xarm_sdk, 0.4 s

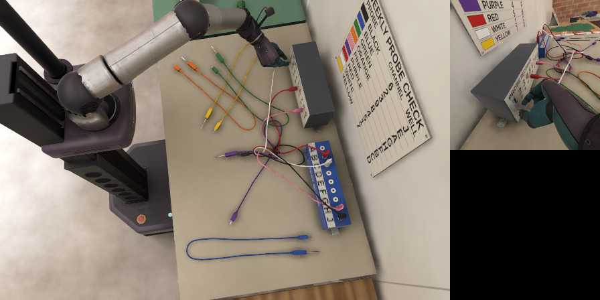R 698 222 60, 70 5 -72, 4 -100 -3, 1, tips 13 38 123, 15 62 126, 6 45 62, -10 43 56, -22 42 51. Base. Camera 422 -491 1168, 0 33 -94, 99 -14 -5
arm.set_servo_cartesian([698.2, 221.9, 60.4, -177.7, -44.2, 0.9])
arm.set_gripper_position(11)
arm.move_thumb(12.9, 37.6, 123.3)
arm.move_index(15.3, 62.5, 125.6)
arm.move_middle(6.3, 45.2, 62.3)
arm.move_ring(-9.8, 42.7, 56.4)
arm.move_little(-21.5, 41.7, 50.9)
base.move(0.0, 0.0, 0.0)

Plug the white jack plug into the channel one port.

arm.set_servo_cartesian([693.9, 220.8, 63.7, -177.4, -44.4, 0.9])
arm.set_gripper_position(59)
arm.move_thumb(13.5, 32.1, 123.8)
arm.move_index(15.3, 65.1, 125.6)
arm.move_middle(6.3, 44.7, 64.2)
arm.move_ring(-9.8, 42.3, 57.3)
arm.move_little(-21.3, 41.8, 51.6)
